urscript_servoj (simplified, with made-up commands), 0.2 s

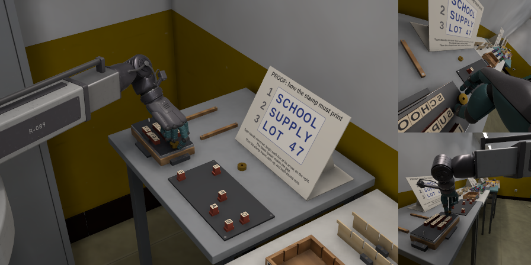R joints -29 85 98 -36 -86 94, 614 195 56, -1 1 -100, 48 -88 -1, 32, tips 15 24 122, 24 71 123, 6 71 123, -9 31 78, -18 32 70. Torso joints 693. Base. Camera 175 -1033 963, 32 76 -56, 91 -41 -4
servoj([-0.5137, 1.4753, 0.098, -0.6309, -1.5083, 1.6375])
rq_move(168)
set_thumb([0.015, 0.024, 0.122])
set_index([0.024, 0.071, 0.123])
set_middle([0.006, 0.071, 0.123])
set_ring([-0.009, 0.031, 0.078])
set_little([-0.018, 0.032, 0.070])
set_torso([0.693])
set_base([0.000, 0.000, 0.0000])

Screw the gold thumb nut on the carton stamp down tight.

servoj([-0.4723, 1.4633, 0.039, -0.5737, -1.1475, 1.1552])
set_thumb([0.015, 0.025, 0.122])
set_ring([-0.008, 0.031, 0.077])
set_little([-0.018, 0.033, 0.071])
